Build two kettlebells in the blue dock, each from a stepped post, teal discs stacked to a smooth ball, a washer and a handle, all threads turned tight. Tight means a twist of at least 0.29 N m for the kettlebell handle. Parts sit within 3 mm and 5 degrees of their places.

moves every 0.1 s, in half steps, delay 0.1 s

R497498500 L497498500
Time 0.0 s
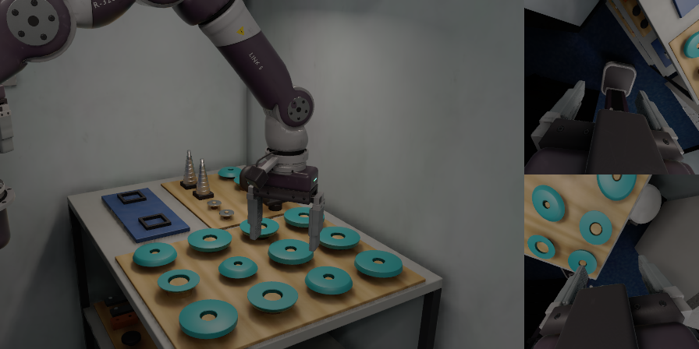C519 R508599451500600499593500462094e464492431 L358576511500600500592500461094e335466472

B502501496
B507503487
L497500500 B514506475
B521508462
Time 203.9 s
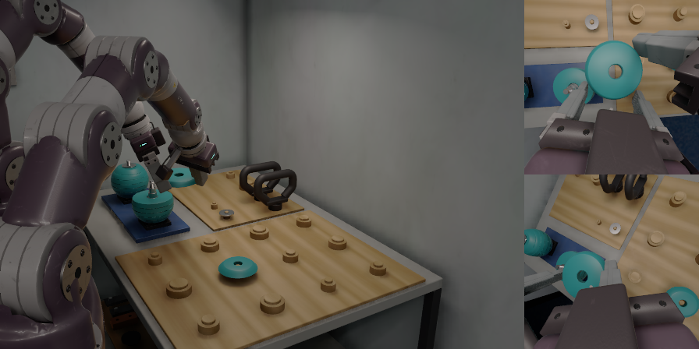C519 R462603538508581559592516465000e447526443 L440604539534593511530500405082e399506483

R411498573505488505500 L435506553498498499500
R429502555 L454508539499500498500
R448502537507494504500 L473510522501502498500
R467496520 L491506504
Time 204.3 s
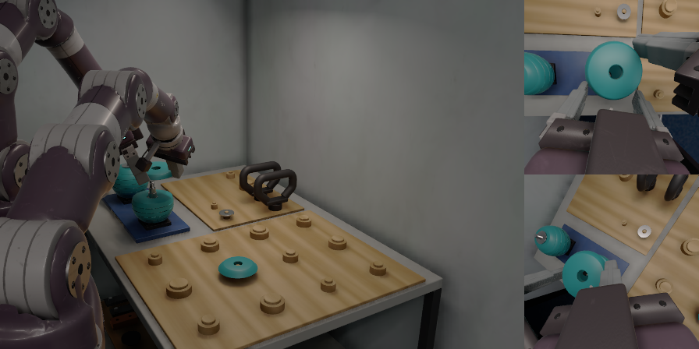C519 R446605554504581559594517471000e440542452 L424606553533593513536500407082e395509492

hold
hold
hold
hold
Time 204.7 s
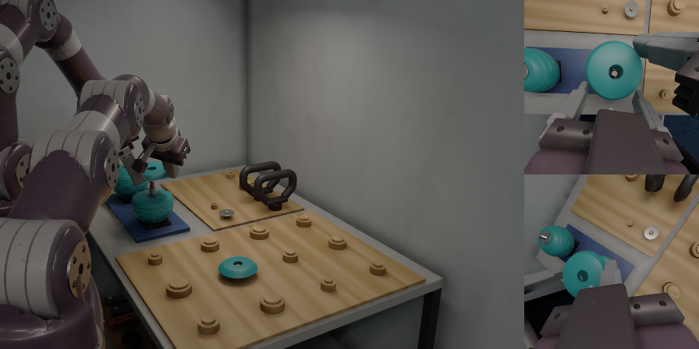C519 R445605555503580560595517472000e440542453 L423606554533593514537501407082e395509492

hold
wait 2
R485508500 L506514487
R484528498 L504534485
R486546498 L506552487
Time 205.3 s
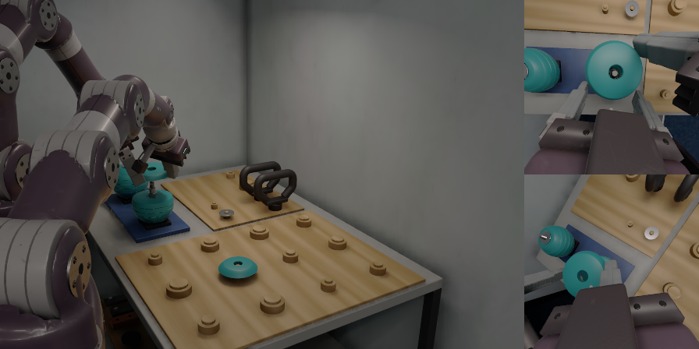C519 R444606555503580560595517472000e440543453 L423608553533593514537501407082e395509493

R487550503 L507558490
R487540503 L507548490
R487522503 L507528490
R487504501 L507512490
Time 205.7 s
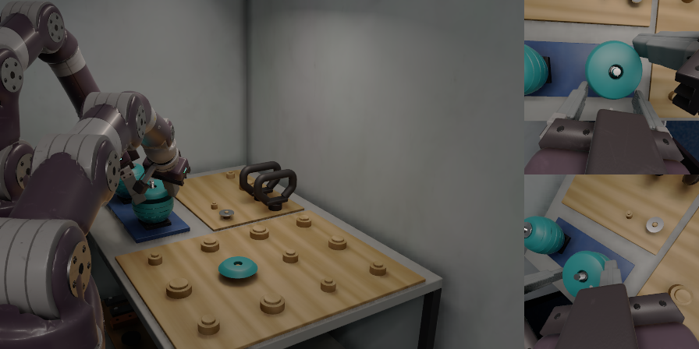C519 R444619554503580560595517473000e440548454 L423620553533593514537500407082e395516498

hold
L507498490
R487494503
R489494503 L505498489499506498508
R494494500 L499498489
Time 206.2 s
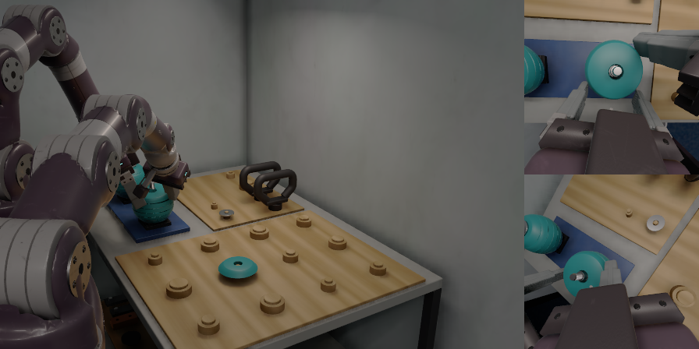C519 R444619554503580560595517473000e440549454 L423621553533593514537501407082e396516498

R502494499 L488496492
R507494496 L477496494
R510490494 L477492494500502500500
R510478493 L487474494
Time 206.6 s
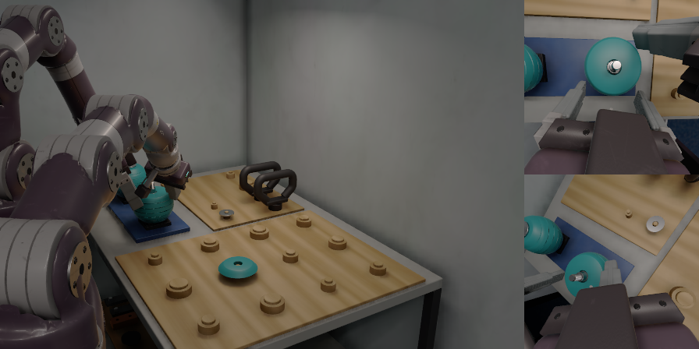C519 R445619554502579561595519473000e441548454 L420621552534593513535500406090e394516498

R510462488 L502454492
R519454462496498499500 L524436480499506502500
R533454434495498496515 L546432461499510502500
R543460414495498496500 L560446448499512502500
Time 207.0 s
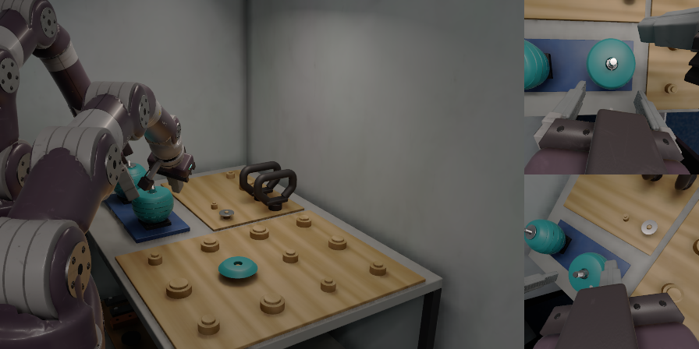C519 R448613551501580560595518474000e443540451 L421612550534593512533500406090e394511493

R548474403493496496526 L568466444499514504504
R553484401490496497500 L569484445499516504500
R553488401490496497517 L569494445499516502500
R551490400491496495500 L570500443499516502500
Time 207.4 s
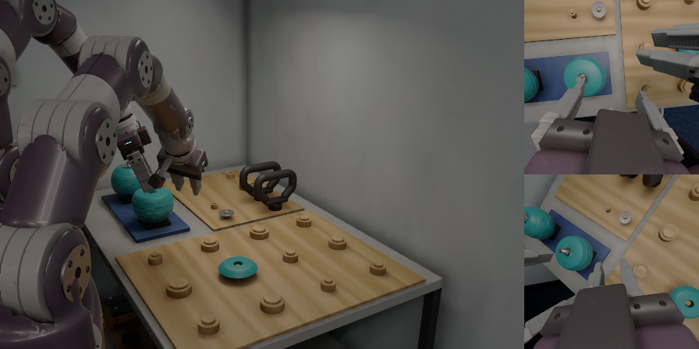C519 R458607531502582557596515475031e447523440 L435605539531595509523501403094e398506484

R551492398491496495517 L571504441498516501500
R552492396491496495500 L570510443498516501500
R554494397491498495517 L570516443499516502500
R553496399491498495500 L571520441499514502500
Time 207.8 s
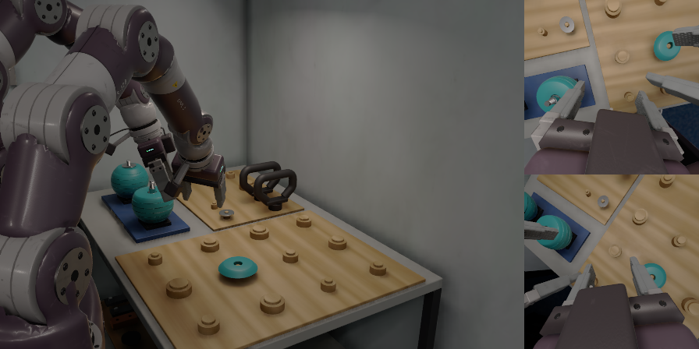C519 R470604507503585552597510478079e453511424 L452607526530595504511501401094e405506481

R553496399491496495512 L571522441499514502500
R554496397491496495500 L570526443499516502500
R552496396491496495500 L570528443499516502500
R552496396491496495500 L571532441499516502500
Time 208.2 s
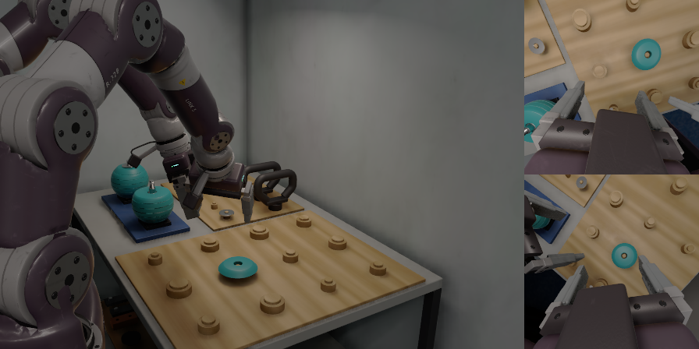C519 R482604486505588548598506480094e456506411 L467612514527596501500501400094e415509481

R552496396491498495500 L571536441498516501500
R551496398491498495500 L570540443498514499500
R550496402491498495500 L567540446500514500500
R542498418493498496500 L554536455500512500500
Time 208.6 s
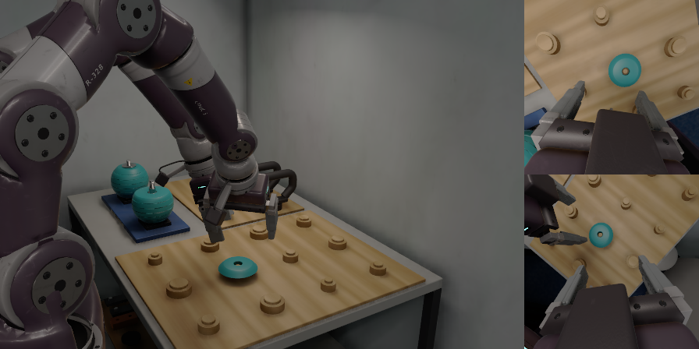C519 R492603467506590544598502482094e456504402 L480619503525597498490500401094e425513480

R529498440494498498500 L539528465500510500500
R515498469 L522514481
R505498489496500499500
hold
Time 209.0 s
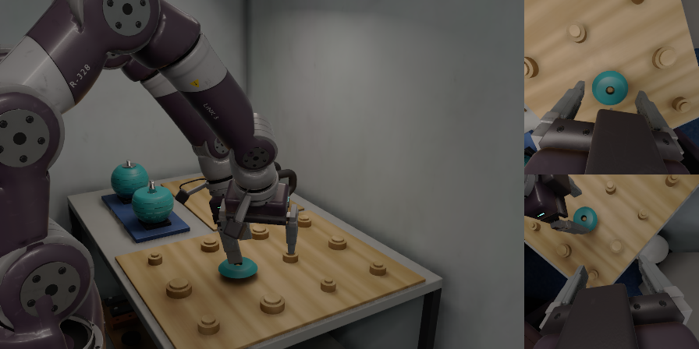C519 R498602454506591541599501483094e457502396 L489625496524597497483501401094e433518479

R498500499
hold
hold
hold
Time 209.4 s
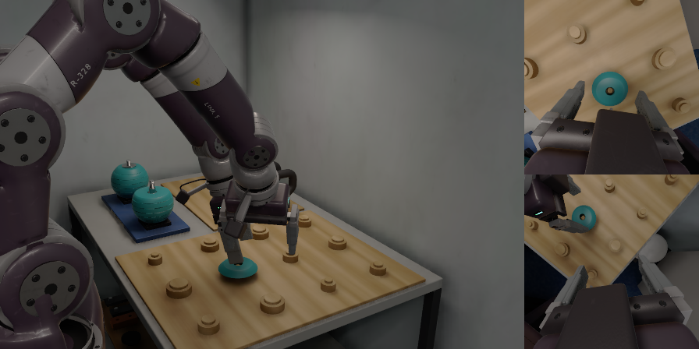C519 R499602454507591540599500483094e457502396 L489625496524597496483501401094e433518479

L496514499
L496528499
L498536499
L498538499
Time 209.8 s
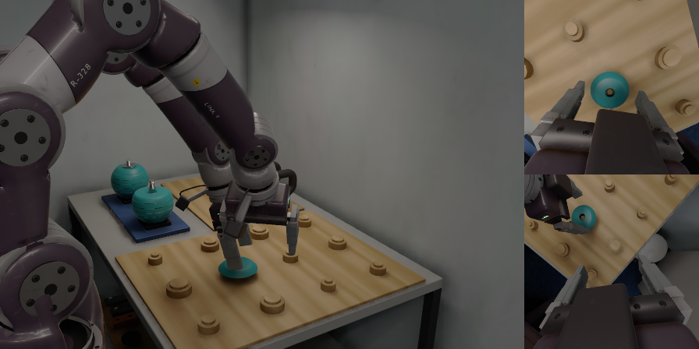C519 R498602454507591540599500483094e457502396 L489630496524597496483500401094e434520479

L496536499500500500500
L498526499
L498512499
hold
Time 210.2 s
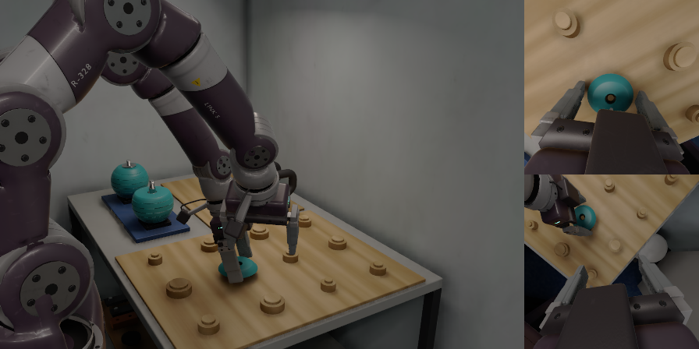C519 R499602454507591540599500483094e457502396 L489637496524597496483500401094e437526481

hold
L498498499500500500476
hold
hold
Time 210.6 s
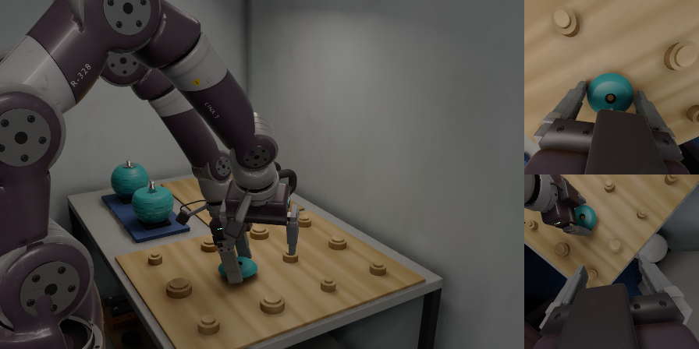C519 R498602454507591540599500483094e457502396 L489637496524597496483500401083e437526481

hold
L500496500
L498480499
L492460506500498500500
L472444527500494500500
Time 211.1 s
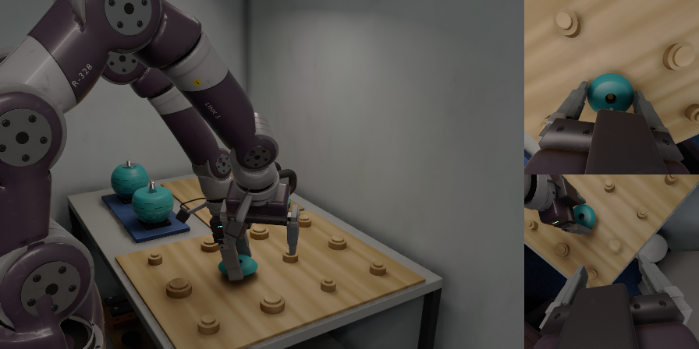C519 R499603454507591540599500483094e457502396 L488633497524597496483500401083e435523480

L451434551500492500500
L438434566500490500500
L432442572500488500500
L429450576500488500500
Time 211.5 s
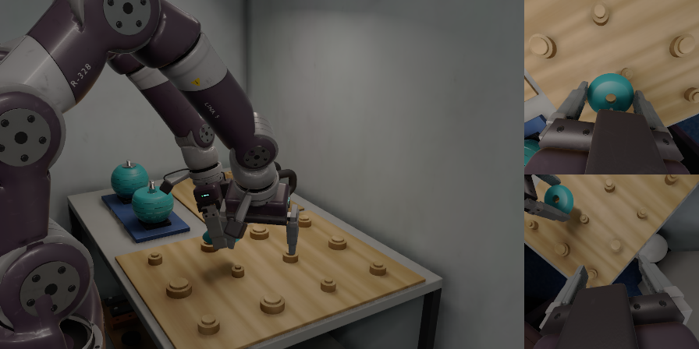C519 R498602454507591540599500483094e457502396 L478622508525597497489500401083e426516482

L429452576501488502500
L427454577501486502500
L426458579502486501500
L426462579502486501500
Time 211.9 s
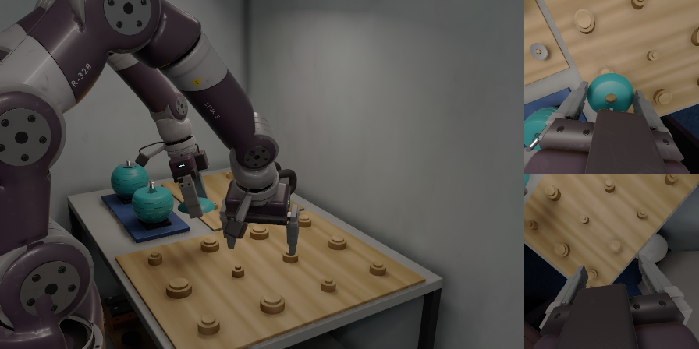C519 R499602454507591540599500483094e457502396 L463612524525597499499499400083e415510486

L425462581501486502500
L424466580499486502500
L424470580502486501500
L424478578502486501500
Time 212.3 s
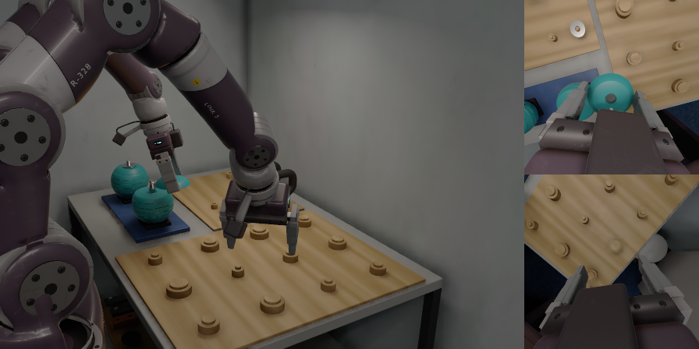C519 R498602454507591540599500483094e457502396 L447605542524597501509499400083e407508491

L427484575502488501500
L445500555502492501500
L468510535502494501500
L486508515
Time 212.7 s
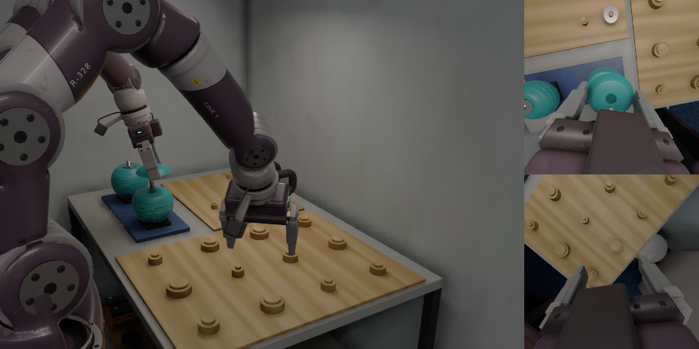C519 R498602454507591540599500483094e457502396 L434605556524597503517499401083e402510498

hold
hold
hold
L499496498
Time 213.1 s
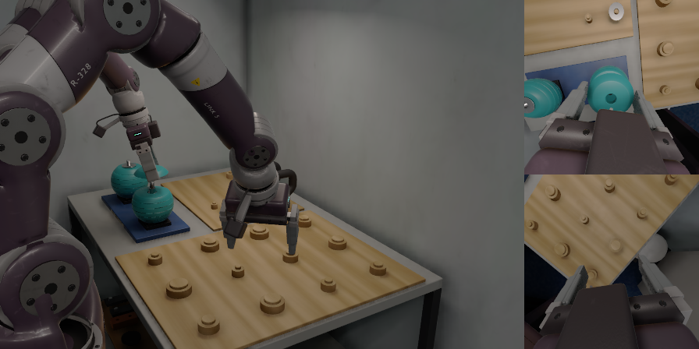C519 R498602454507591540599500483094e457502396 L433605557524597504518500402083e401511500

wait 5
L499494496
L502494494
hold
hold
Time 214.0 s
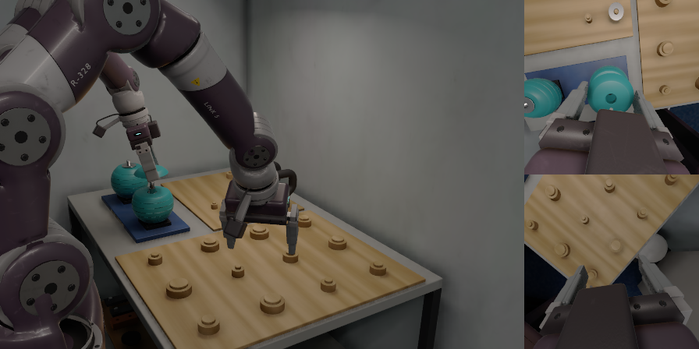C519 R498602454507591540599500483094e457502397 L433605557524597504518500402083e401511500

L499496498
L499498498
L497510497
L497524497
L497536497
